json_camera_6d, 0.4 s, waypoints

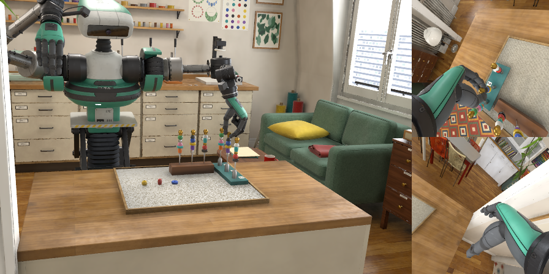R -443 -205 1265, -5 97 25, 30 25 -92, 96, tips 15 -12 123, 21 106 124, 4 106 125, -13 107 122, -28 104 102. L 89 -15 1607, -38 88 29, -90 -42 9, 9, tips 15 -34 124, 23 -58 125, 6 -58 126, -10 -40 58, -21 -40 53. Base. Camera 563, 5 -97 -25
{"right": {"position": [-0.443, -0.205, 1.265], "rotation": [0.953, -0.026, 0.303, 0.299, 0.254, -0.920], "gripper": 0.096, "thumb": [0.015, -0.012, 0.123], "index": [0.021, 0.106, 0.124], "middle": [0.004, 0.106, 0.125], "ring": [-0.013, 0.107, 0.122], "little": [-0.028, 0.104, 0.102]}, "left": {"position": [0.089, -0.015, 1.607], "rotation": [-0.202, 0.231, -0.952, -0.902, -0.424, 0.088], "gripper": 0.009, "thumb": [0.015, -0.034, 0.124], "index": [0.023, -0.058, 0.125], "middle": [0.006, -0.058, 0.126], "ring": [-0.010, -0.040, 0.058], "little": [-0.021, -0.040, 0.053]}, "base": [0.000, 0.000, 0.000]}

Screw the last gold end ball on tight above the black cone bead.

{"right": {"position": [-0.443, -0.205, 1.264], "rotation": [0.952, -0.027, 0.304, 0.301, 0.251, -0.920], "gripper": 0.096, "thumb": [0.015, -0.012, 0.123], "index": [0.021, 0.106, 0.124], "middle": [0.004, 0.106, 0.125], "ring": [-0.013, 0.107, 0.122], "little": [-0.028, 0.104, 0.102]}, "left": {"position": [0.089, -0.015, 1.606], "rotation": [-0.903, 0.058, -0.426, -0.383, -0.559, 0.736], "gripper": 0.000, "thumb": [0.016, -0.044, 0.121], "index": [0.023, -0.053, 0.124], "middle": [0.006, -0.052, 0.123], "ring": [-0.010, -0.042, 0.057], "little": [-0.021, -0.042, 0.051]}, "base": [0.000, 0.000, -0.001]}
